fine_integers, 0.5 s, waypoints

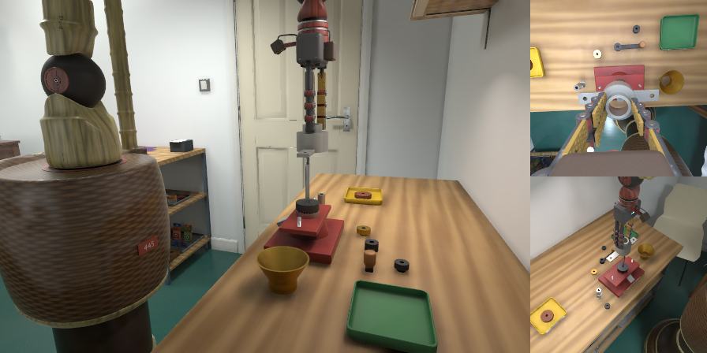R 536 199 292, 1 0 -100, 7 -100 0, 42. Base. Camera 755 -520 346, -42 88 -23, 91 42 -3
53608,19897,29188,-31353,-1169,-160,4231,0,0,0

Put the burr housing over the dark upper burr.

52606,19577,19083,-31389,-1170,6,3437,-19,13,2
